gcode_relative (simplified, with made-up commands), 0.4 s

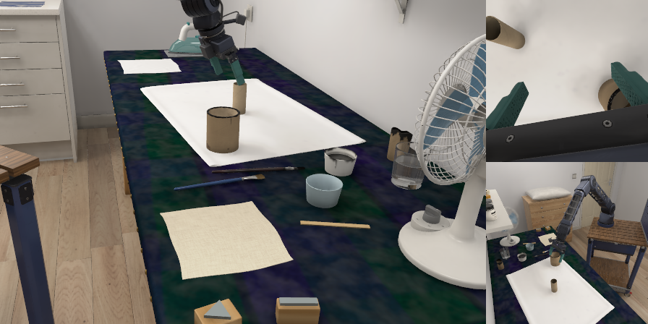R 470 811 930, 21 35 -91, 87 -50 0, 110. Camera 1089 -324 1269, -40 81 -43, 89 46 4

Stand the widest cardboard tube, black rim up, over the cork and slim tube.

G91 G1 X23.0 Y-80.2 Z-13.0
